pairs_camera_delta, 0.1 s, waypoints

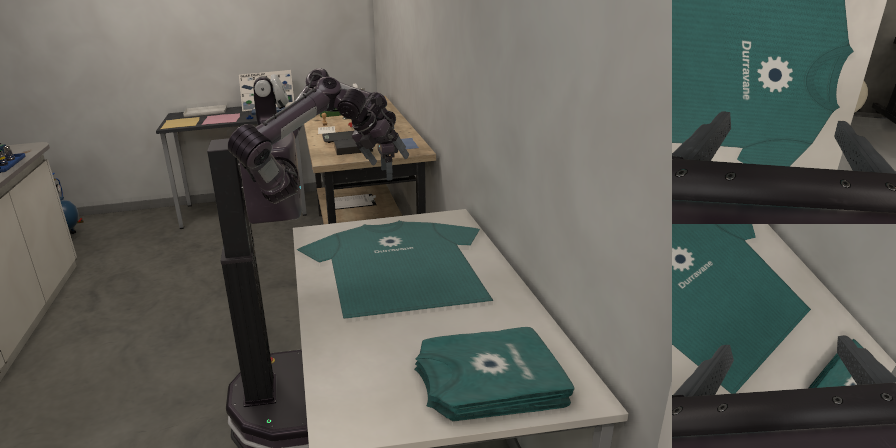R 158 -200 1718, 55 66 52, 74 -8 -67, 110. L 197 -203 2228, 7 91 41, -10 -41 91, 110. Base. Camera 1048, -7 -91 -41

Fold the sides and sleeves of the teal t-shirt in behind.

R: position x=+11 y=+11 z=-42 rotation rx=+14.2 ry=+17.5 rz=+8.6 | L: position x=+0 y=+0 z=+0 rotation rx=+0.0 ry=+0.0 rz=-0.1
